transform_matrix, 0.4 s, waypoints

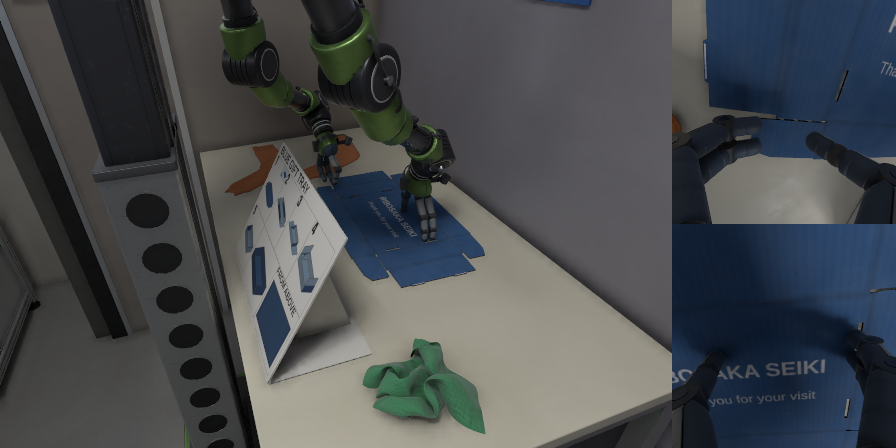R 466 87 16, 0 0 -100, 0 -100 0, 126, tips 0 -72 145, 12 71 146, -12 72 145. L 322 360 27, 2 -23 -97, 8 -97 23, 39, tips 0 29 129, 12 -28 130, -12 -28 131. Base. Camera -4 -782 625, 24 81 -53, 95 -30 -4
right matrix: 1.000 0.000 0.004 0.466 0.000 -1.000 -0.003 0.087 0.004 0.003 -1.000 0.016; gripper: 0.126; thumb: 0.000 -0.072 0.145; index: 0.012 0.071 0.146; middle: -0.012 0.072 0.145
left matrix: 0.996 0.084 0.021 0.322 0.086 -0.969 -0.233 0.360 0.001 0.234 -0.972 0.027; gripper: 0.039; thumb: 0.000 0.029 0.129; index: 0.012 -0.028 0.130; middle: -0.012 -0.028 0.131
base: 0.000 0.000 0.000

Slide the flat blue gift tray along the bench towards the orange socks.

right matrix: 1.000 0.001 0.000 0.462 0.001 -1.000 0.000 0.084 0.000 0.000 -1.000 0.009; gripper: 0.124; thumb: 0.000 -0.071 0.145; index: 0.012 0.070 0.147; middle: -0.012 0.069 0.147
left matrix: 1.000 -0.016 -0.011 0.303 -0.018 -0.961 -0.277 0.375 -0.006 0.277 -0.961 0.012; thumb: 0.000 0.028 0.129; index: 0.012 -0.027 0.130; middle: -0.012 -0.027 0.130
